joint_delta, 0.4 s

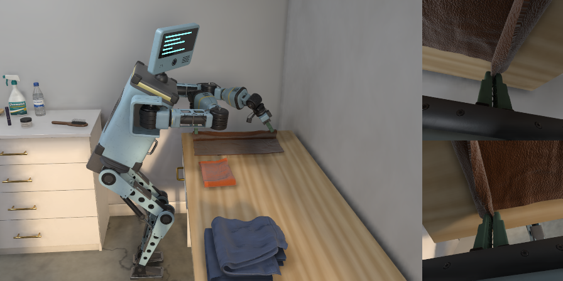R joints 113 -2 -86 111 86 -97 113, 312 81 899, 1 -2 -100, -1 -100 2, 4. L joints 113 9 -85 54 -122 68 50, 752 80 899, 54 0 -84, 0 100 0, 4. Torso joints 379. Base. Camera 138 -2145 1772, 11 92 -38, 99 -11 1

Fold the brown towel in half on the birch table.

R500500500500500501500496 L500500500500500500500496 B500438499
